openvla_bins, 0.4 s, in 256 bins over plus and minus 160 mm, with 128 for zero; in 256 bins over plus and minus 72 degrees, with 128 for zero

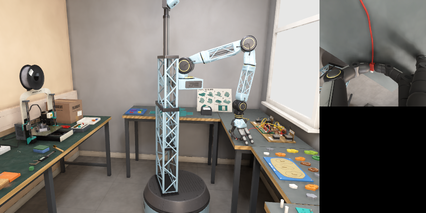R 620 264 1752, 1 98 20, 48 17 -86, 9, tips 0 -19 157, 30 118 162, 0 13 159, -30 119 162. Base. Camera 635, 0 -98 -21

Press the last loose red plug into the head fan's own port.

128 107 123 128 128 128 0 128 129 128 128 128 128 128 126 128 128 129 127 128 128 128
